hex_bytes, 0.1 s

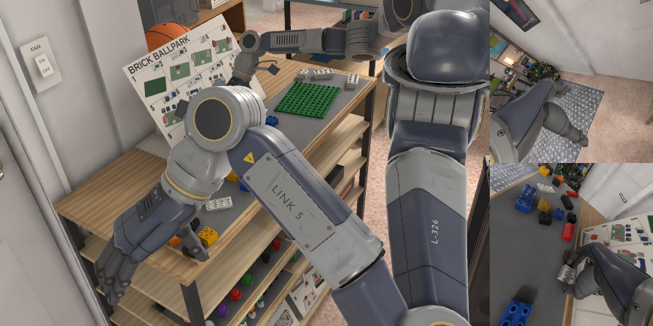R -90 723 1141, 0 100 0, -71 0 -70, 39, tips 14 20 124, 23 74 126, 7 74 125, -10 40 66, -21 39 60. L -154 459 395, 0 100 0, 95 0 31, 96, tips 15 12 123, 21 -106 124, 4 -106 125, -13 -107 122, -28 -104 102. Base. Camera 755, -5 60 80, 100 9 0

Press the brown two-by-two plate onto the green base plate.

7FF80381180080080096C800800800800800800800800800800800800800800800800800800800800800000800800800800800800800800800800800800800800800800800800
